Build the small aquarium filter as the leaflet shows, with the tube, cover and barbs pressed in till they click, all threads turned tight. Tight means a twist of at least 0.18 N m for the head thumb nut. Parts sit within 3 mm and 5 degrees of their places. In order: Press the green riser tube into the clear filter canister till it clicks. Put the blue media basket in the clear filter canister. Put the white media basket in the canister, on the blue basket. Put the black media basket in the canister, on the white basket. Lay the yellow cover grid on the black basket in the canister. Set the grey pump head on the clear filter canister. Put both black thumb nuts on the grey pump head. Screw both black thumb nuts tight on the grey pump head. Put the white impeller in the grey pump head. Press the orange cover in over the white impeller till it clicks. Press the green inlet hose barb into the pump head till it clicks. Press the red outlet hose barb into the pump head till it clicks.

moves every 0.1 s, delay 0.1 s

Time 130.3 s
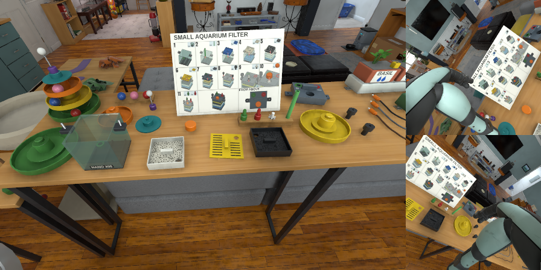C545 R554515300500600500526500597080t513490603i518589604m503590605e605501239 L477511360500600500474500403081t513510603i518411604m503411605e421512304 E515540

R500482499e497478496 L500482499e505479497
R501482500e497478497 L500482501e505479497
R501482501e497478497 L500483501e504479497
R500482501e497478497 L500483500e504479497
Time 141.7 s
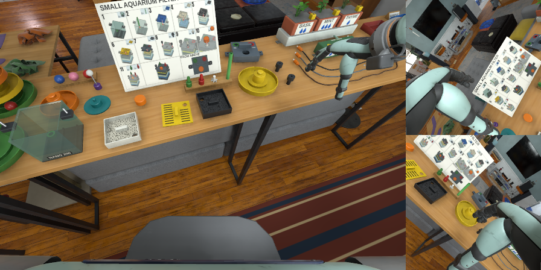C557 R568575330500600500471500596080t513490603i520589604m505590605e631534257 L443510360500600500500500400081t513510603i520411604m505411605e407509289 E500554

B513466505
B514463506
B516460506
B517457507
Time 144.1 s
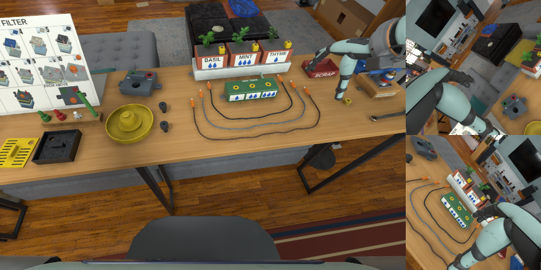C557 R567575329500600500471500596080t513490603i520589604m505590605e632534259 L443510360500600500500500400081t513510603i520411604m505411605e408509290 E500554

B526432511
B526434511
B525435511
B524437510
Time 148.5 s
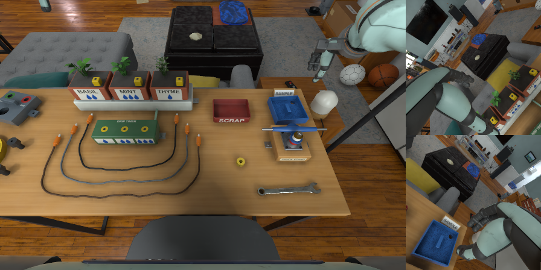C558 R574590350498600499528502596034t513515605i520562605m505563605e621542271 L438545341500600501484501401081t513510603i520411604m505411605e379525265 E500554

R502524510501528500500t501520495i499490498m500490497 L494547486499505499500
R502525507500528500500t500503500i500498500m500499500 L494546487500505499500
R502525505500528500500t500497501i500502500m500502501 L494545486500506500500
R501525504500528500500 L494542485500505500500
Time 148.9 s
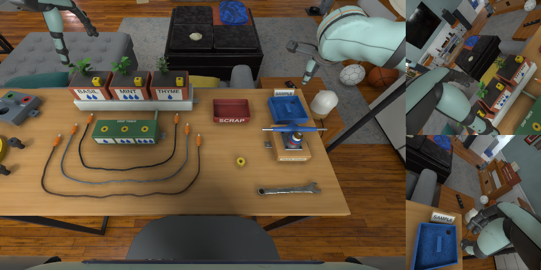C558 R575601355497600499566503575020t513524603i519556605m505558604e614546281 L435566336500600501476501403081t513510603i520411604m505411605e373532258 E500554

R501525502500528500500 L494535485500505500500
R501525501500528500500 L494528485500504500500
R500524500500527500500 L495519486500503499500
R500522499499525500500 L496511488499503499500
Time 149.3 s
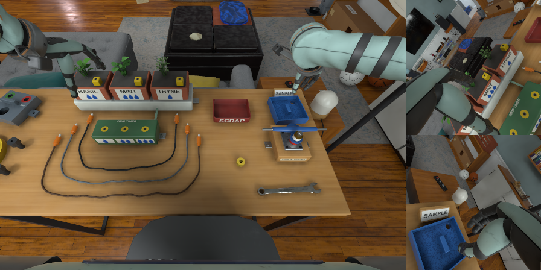C558 R576612357497600499591503541029t513519604i520560605m505560605e605550289 L433581330500600501470500405081t513510603i520411604m505411605e370534251 E500554

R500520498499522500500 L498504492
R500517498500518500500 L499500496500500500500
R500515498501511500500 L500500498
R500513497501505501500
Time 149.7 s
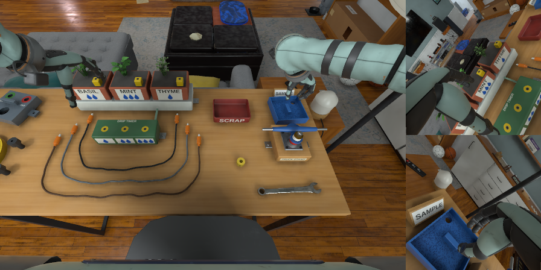C558 R576620357497600499599503511029t513519604i520560605m505560605e599554294 L432582328500600500468500405081t513510603i520411604m505411605e370534249 E500554

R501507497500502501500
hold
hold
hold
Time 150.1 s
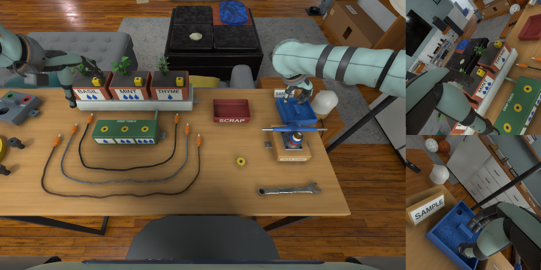C558 R576623357496600499600504508029t513519604i520560605m505560605e598555294 L432582328500600500468500405081t513510603i520411604m505411605e370534249 E500554

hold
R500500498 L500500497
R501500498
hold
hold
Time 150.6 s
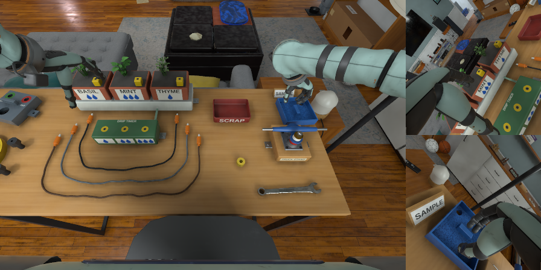C558 R576623357496600499600504509029t513519604i520560605m505560605e598555294 L432582328500600500468500405081t513510603i520411604m505411605e370534249 E500554

hold
R504490497
R509483496
R516489495501500500500
R520501495
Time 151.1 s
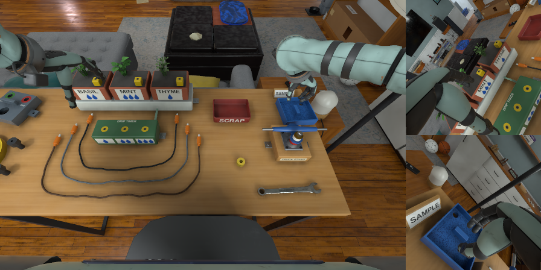C558 R579619356496600500600504509029t513519604i520560605m505560605e602552291 L432582328500600500468500405081t513510603i520411604m505411605e370534249 E500554

R515509496
R506512497
R500508498501501499500
R499502498
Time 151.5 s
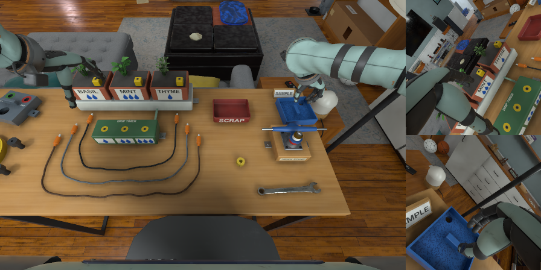C558 R584623356496600500600504508029t513519604i520560605m505560605e603554291 L432582328500600500468500405081t513510603i520411604m505411605e370534249 E500554

R499500497500500500500
hold
R500501497
R501507498
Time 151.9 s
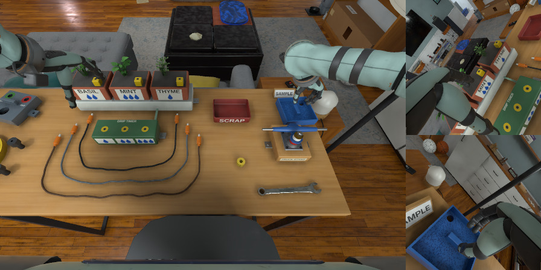C558 R584623356496600500600504508029t513519604i520560605m505560605e603555290 L432582328500600500468500405081t513510603i520411604m505411605e370534249 E500554

R500513498
R499518497
R499519497 L500500498
R500515497
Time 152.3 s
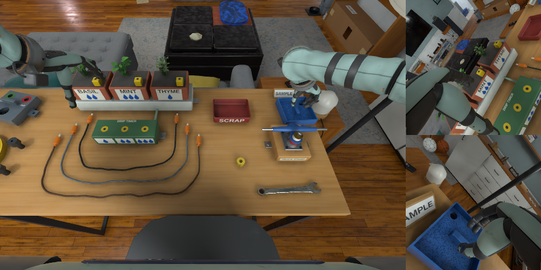C558 R584629356496600500600504508029t513519604i520560605m505560605e602559291 L432582328500600500468500405081t513510603i520411604m505411605e370534249 E500554

R500510497
R500505497
hold
hold
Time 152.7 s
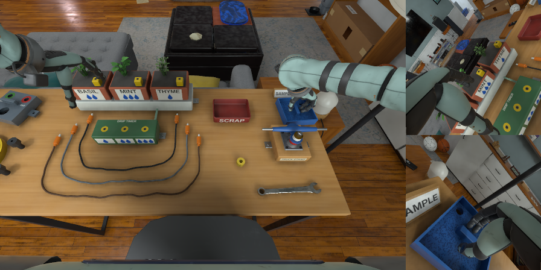C558 R584633356496600500600504508029t513519604i520560605m505560605e601561291 L432582328500600500468500405081t513510603i520411604m505411605e370534249 E500554

hold
Rt500505500i500496500m500495500
hold
Rt500505500i500496500m500495500
Rt500504500i500496500m500495500
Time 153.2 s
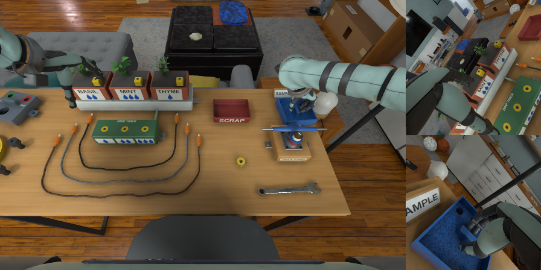C558 R584633356496600500600504508020t513523604i520556605m505555605e601561291 L432582328500600500468500405081t513510603i520411604m505411605e370534249 E500554

R500500498t500504500i500496500m500495500
Rt500504500i500496500m500495500
Rt500504500i500496500m500495500
Rt500504500i500496500m500495500
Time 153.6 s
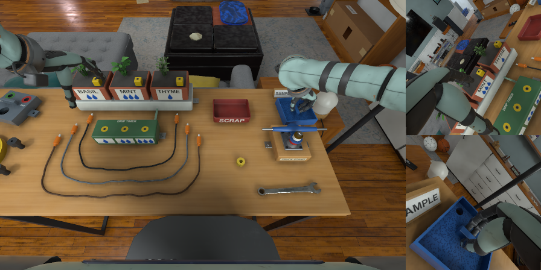C558 R584633356496600500600504508011t513527605i520552605m505550606e601561291 L432582328500600500468500405081t513510603i520411604m505411605e370534249 E500554

Rt499500500i500496500m500500499
Ri500495500m500501499
Rt500505499i500499500m500497499
Rt501513496i499497498m500493498
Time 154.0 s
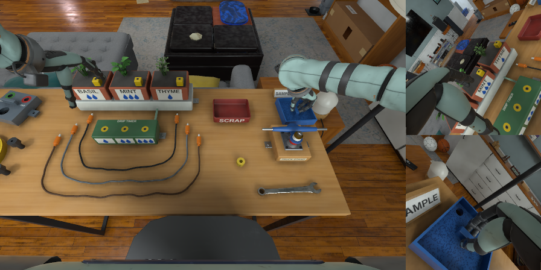C558 R584633356496600500600504508010t513527605i520548606m505549605e601561291 L432582328500600500468500405081t513510603i520411604m505411605e370534249 E500554

Rt502518494i499495497m499491497
Rt502518493i499493497
hold
R500498497t501517494
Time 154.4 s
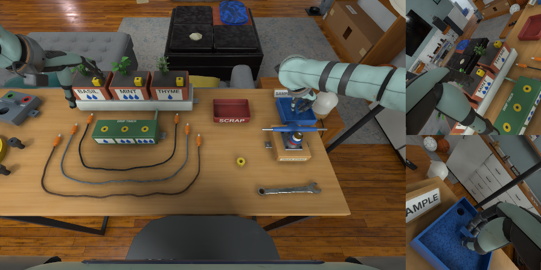C558 R584633356496600500600504508007t513529604i520549605m505548605e601561291 L432582328500600500468500405081t513510603i520411604m505411605e370534249 E500554

R500492497t501516494m500491496
R500482498
R500473499500494500500
R500469501501483500500
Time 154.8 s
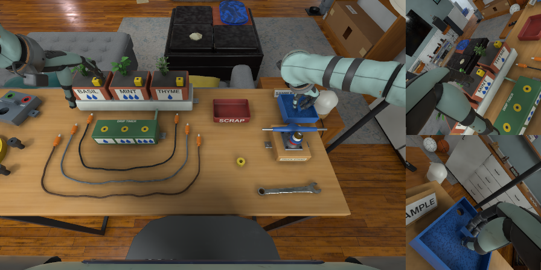C558 R584626356496600500599504512007t513529604i520549605m505548605e603556290 L432582327500600500468500405081t513510603i520411604m505411605e370534249 E500554

R499468502501476500500
R499468502501473499500
R498468500501472499500
R497469498501472500500
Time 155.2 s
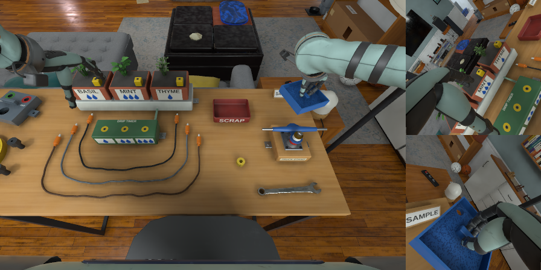C558 R583612358497600500587502550007t513529604i520549605m505548605e611550284 L432582328500600500468500405081t513510603i520411604m505411605e370534249 E500554

R496469496501472500500
R496470493500472499500
R494470490500471499500
R493471486501472500500
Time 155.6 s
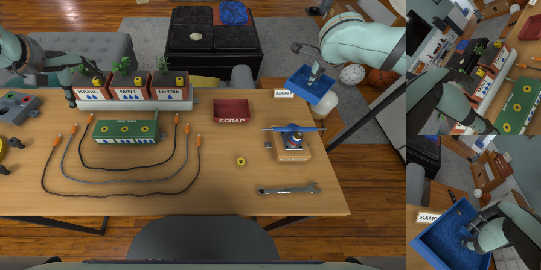C558 R581598356499600500557501582007t513529604i520549605m505548605e618545275 L432582328500600500468500405081t513510603i520411604m505411605e370534249 E500554

R491472480501472500500
R488472474500472499500
R485476467499474499500
R483481461499478500500
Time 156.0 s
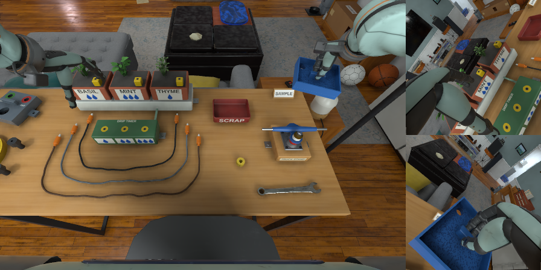C558 R576586345500600501519499598007t513529604i520549605m505548605e625539263 L432582328500600500468500405081t513510603i520411604m505411605e370534249 E500554

R482486461499484501500
R484492465499490501500
R487497471499495500500
R491500478499498500500
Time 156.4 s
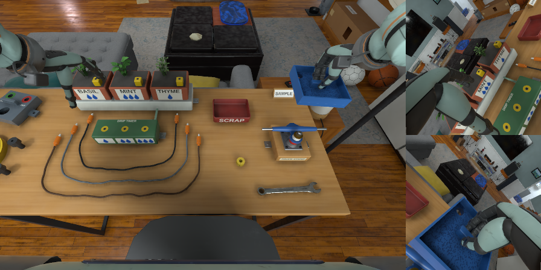C558 R569582331501600501501499600007t513529604i520549605m505548605e628535255 L432582328500600500468500405081t513510603i520411604m505411605e370534250 E500554

R494501486
hold
hold
hold
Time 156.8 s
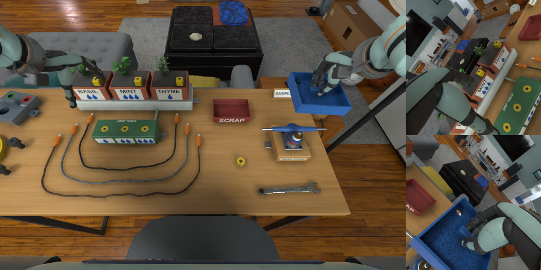C558 R567582327500600500501500600007t513529604i520549605m505548605e628534254 L432582328500600500468500405081t513510603i520411604m505411605e370534250 E500554

B500502500
B498507500
Rm499490495 B497514500
B495521500
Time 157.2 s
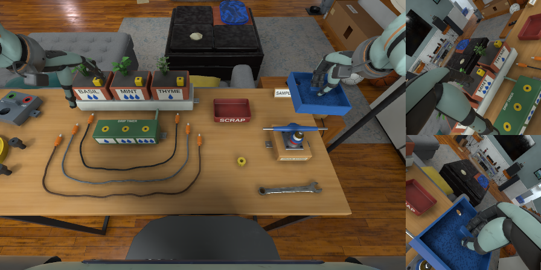C558 R567582327500600500501500600007t513529604i520549605m505548605e626534254 L431582328500600500468500405081t513510603i520411604m505411605e368534249 E500554

B493528500
B492536500
B491542500
B489547500
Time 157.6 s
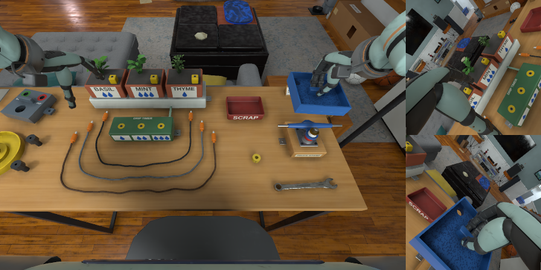C558 R567582327500600500501500600007t513529604i520549605m505548605e627534255 L431582328500600500468500405081t513510603i520411604m505411605e369534249 E500554

B488552501
B487557501
B487560500
B486563500
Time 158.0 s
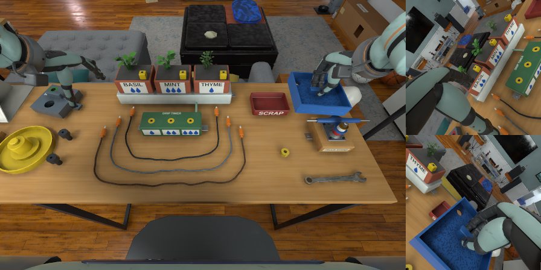C558 R567582327500600500501500600007t513529604i520549605m505548605e627534254 L431582328500600500468500405081t513510603i520411604m505411605e369534249 E500554

R498499498 B485566500
B484568500
B485568501
B485568501
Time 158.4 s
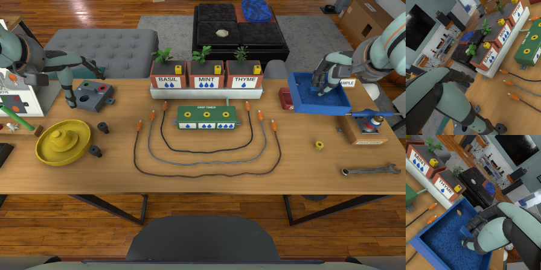C558 R567582327500600500501500600007t513529604i520549605m505548605e628534254 L432582328500600500468500405081t513510603i520411604m505411605e370534250 E500554

B485567500
B485566500
B486563500
B486559500
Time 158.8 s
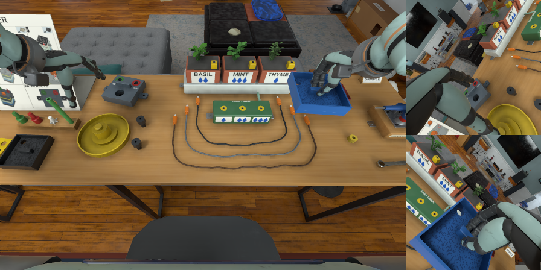C558 R567582327500600500501500600007t513529604i520549605m505548605e628534255 L432582328500600500468500405081t513510603i520411604m505411605e370534250 E500554

B487555500
B488551501
B489546501
B489540500
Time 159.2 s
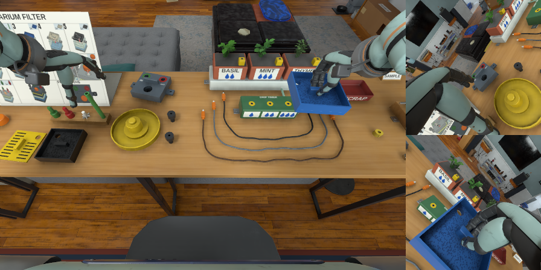C557 R567582329500600500501500600007t513529604i520549605m505548605e628535258 L432582330500600500468500405081t513510603i520411604m505411605e370535254 E500554

B489533500
B491526500
B493520500
B496513500
